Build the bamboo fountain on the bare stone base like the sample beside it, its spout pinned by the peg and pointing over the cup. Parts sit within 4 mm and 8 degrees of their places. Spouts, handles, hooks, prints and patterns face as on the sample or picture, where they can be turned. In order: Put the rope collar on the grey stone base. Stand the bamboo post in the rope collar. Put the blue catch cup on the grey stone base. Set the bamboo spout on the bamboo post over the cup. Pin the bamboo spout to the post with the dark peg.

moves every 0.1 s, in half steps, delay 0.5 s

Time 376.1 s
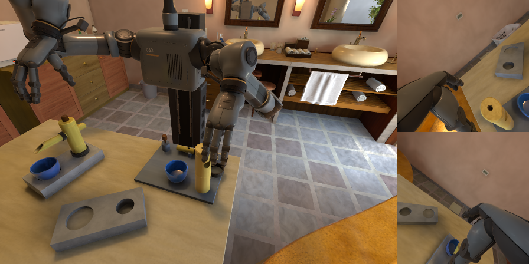C536 R399553375500600501466501406096t517487622i529606624m506607625r482607621e351540458 L514577346500600500533500594096t517513622i529394623m506393625r482393621e570586420

hold
R500494500 L500494500
R500480500e500482500 L500480500e500482500
R500464500e500464500 L500464500e500464500
R501454503e500454500 L499454502e500456500
R501454503e500456500 L499454502e501456498
R500460500e500460500 L500460500e500460500
R498476499e499472502 L500476500e500470504
L500492500
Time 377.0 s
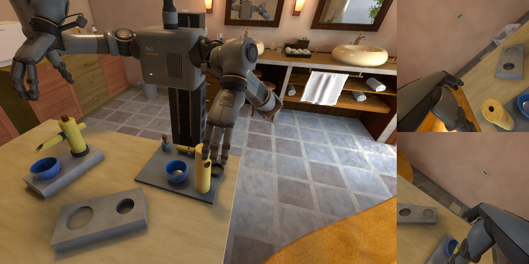C536 R399551375500600501466501406096t517487622i529606624m506607625r482607621e351539458 L514575346500600500533500594096t517513622i529394623m506393625r482393621e570585419

R500500500
hold
hold
hold
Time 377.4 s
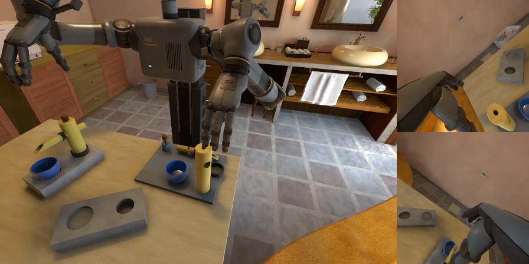C536 R399541375500600501466501406096t517487622i529606624m506607625r482607621e351529458 L514565346500600500533500594096t517513622i529394623m506393625r482393621e570575419

B500500502
B499500509
B498500520
R503500499 B498500532
L506500501 B497500543
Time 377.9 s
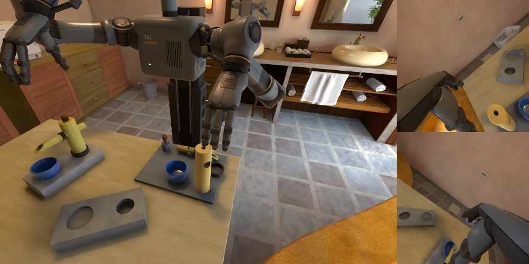C536 R399541375500600501466501406096t517487622i529606624m506607625r482607621e351528458 L514565346500600500533500594096t517513622i529394623m506393625r482393621e570574420

B496500551
R504498500 B495500559
B495500566
L501498503 B495500572
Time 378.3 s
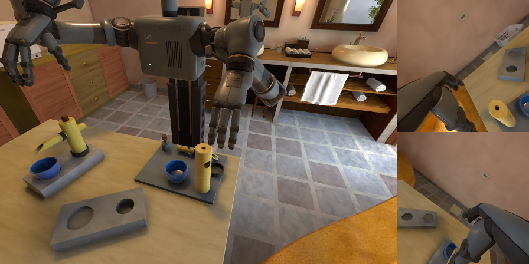C536 R403541373500600501470501405096t517487622i529606624m506607625r482607621e352528455 L519565348500600500530500595096t517513622i529394623m506393625r482393621e572574423

B494500576
L502500501 B494499580
R502500501 B494499582
B494499582
